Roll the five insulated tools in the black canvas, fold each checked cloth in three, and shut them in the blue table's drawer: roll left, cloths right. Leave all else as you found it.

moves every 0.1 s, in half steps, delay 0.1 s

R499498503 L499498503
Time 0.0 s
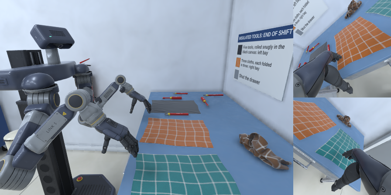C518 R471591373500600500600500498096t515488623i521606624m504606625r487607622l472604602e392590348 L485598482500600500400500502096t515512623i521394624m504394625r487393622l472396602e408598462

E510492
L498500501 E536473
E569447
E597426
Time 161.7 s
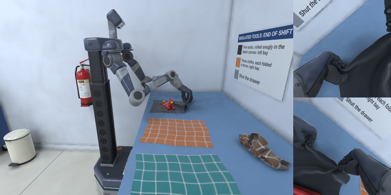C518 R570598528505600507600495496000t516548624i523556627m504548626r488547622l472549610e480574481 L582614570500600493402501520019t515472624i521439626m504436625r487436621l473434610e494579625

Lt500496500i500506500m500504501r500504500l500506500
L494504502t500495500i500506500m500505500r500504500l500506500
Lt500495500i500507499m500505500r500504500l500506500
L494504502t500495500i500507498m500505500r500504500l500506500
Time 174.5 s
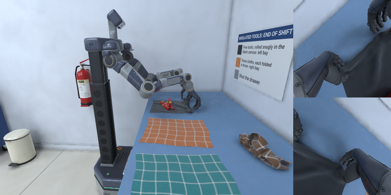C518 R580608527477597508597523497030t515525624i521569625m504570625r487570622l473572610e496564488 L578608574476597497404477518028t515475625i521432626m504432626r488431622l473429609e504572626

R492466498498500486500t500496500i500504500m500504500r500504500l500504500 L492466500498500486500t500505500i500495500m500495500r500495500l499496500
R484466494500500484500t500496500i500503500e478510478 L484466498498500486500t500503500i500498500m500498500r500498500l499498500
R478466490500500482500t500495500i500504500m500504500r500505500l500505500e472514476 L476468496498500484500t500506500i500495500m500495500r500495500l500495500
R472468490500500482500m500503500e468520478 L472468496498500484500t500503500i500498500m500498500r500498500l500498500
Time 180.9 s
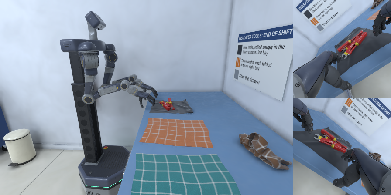C518 R497607537526596504596474497076t515501624i521592625m504592625r487593622l473592608e385587539 L504607584523597490405524517084t515503625i521404626m504404626r487403622l473404607e397590616

Re502510460
R498498502
hold
hold
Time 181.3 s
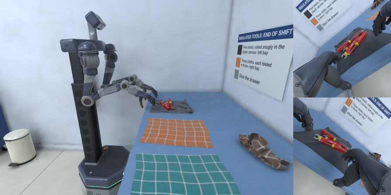C518 R497607537526596504596474497076t515501624i521592625m504592625r487593622l473592608e385589531 L504607584523597490405524517084t515503625i521404626m504404626r487403622l473404607e397590616

R498502500 L498500500
R498504500 L498504500
R498508500 L498508500
R498512500 L498512500t500501500i500498500
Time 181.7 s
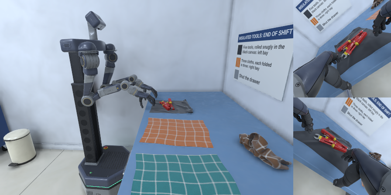C518 R497608537526596504596474497076t515501624i521592625m504592625r487593622l473592608e385589531 L504608584523597490405524517084t515503625i521404626m504404626r487403622l473404607e397590616

R498516500 L498514500t500497501i500501500m500501500
R498516500 L498518500t500500499i500501500m500499500
R498518500 L498520500t500497500m500501500
R498518500 L498518500t500492501i500503501m500503500
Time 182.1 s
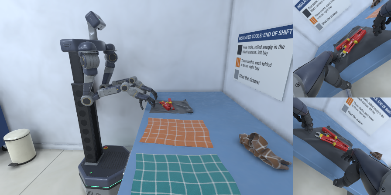C518 R497611537526596504597474497076t515501624i521592625m504592625r487593622l473592608e384588532 L504611584523597490405524517082t515501625i521404626m504404626r487403622l473404607e395589615

R500518500 L500516500t500502500i500500499m500499500
R500518500 L500518500t500503499i500498499m500499499e498498492
R498516500 L498516500500500502500t500505499i500498499m500498500e496498492
R498512500 L498512500
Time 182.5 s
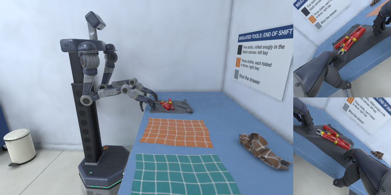C518 R498615537526596504597474497076t515501624i521592625m504592625r487593622l473592608e383588533 L504616584523597490404524517082t515501625i521404625m504404625r487403622l473404607e394589614

R498508500 L498508500
R498506500 L498506500
hold
Lm500501500
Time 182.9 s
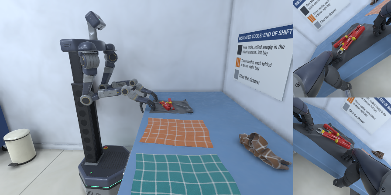C518 R498617537526596504596474497077t515501624i521592625m504593625r487593622l473592608e382587534 L504617584522597490404524517084t515503624i521404625m504403625r487403622l473404607e394589613

R498502500502500502500m500499500
hold
Lm500502500
Rr500497500l499500500 Lt500498500i500502500m500504500r500503500l500501500
R498502500500500500500t500506500i500497500m500498500r500494500l500498501 L496502500500500500500t500496500i500503500m500502500r500506500l500504502
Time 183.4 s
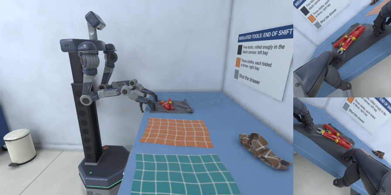C518 R497617537526596504597474496077t515501624i521592625m504593625r487593622l473592608e382587534 L504617584523597490404524517084t515503624i521404625m504403625r487403622l473404607e393589613

R494502500498500498500t500503500m500496500r500498500l500499500 L494502500500500498500t500491501i500505501m500503501r500506500
Rt500506500i500497500m500497500r500497500l500499500 L492502500500500498500t501486501i500507501m500505501r500505500l499502501
R492500502500500498500t501514500i500493500m500494500r500496500l500498500 L490502500500500498500t500491500i500505500m500505500
R492500502500500496500t500502500i500497500r500498500l499502499 L492502502500500498500t500492500i500505500m500506500r500502500
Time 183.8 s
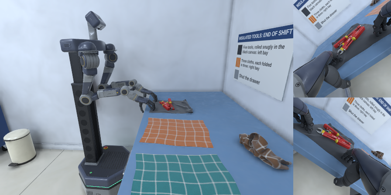C518 R497617537527596504596473497071t515505624i521590625m504592625r487589622l473587610e381587535 L503617584524597490405526517072t515493625i521409626m504404625r487410622l472408608e392588612

R492500500t500504500i500497500m500497501r500496500l499500499 L492502502500500498500t500492499i500507500m500507500r500503500l500503501
R494500500500500498500t500496500i500498500m500495501r500499500l499503499 L492502500500500498500t500491499i500508500m500508500r500505500l500505501
R494500500500500496500t499500500i500496500m500495500r500498500 L492502500500500498500t500491499i500508500m500508500r500506500l500506500
R492502500500500496500t500499500l499503498 L492502502500500498500t501491499i500508500m500509500r500506500l500506500
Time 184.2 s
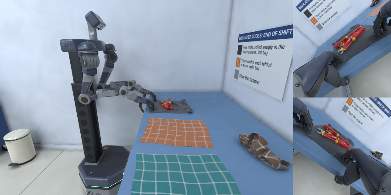C518 R496617537530595504595470497061t515511625i521585625m504589626r487584622l473583611e379586536 L502617584527596490406528517059t515486625i521415626m504409625r487414622l472412610e389587611

R492502500500500496500t500502500i500497500m500495500r500497500l499503498 L492502502500500498500t501493499i500507499m500508500r500506500l500505499
R494500500500500496500m500495500l499503498 L492504502500500496500t500495499m500507500r500506500l500505500
R494500502500500496500t500504500i500496500m500495500r500497500l499503498 L494504502500500496500t500497499m500506499l500504500
R494500500500500496500m500495500l499503498 L492504500500500496500t499500500i500501500m500505500r500501500l500501500
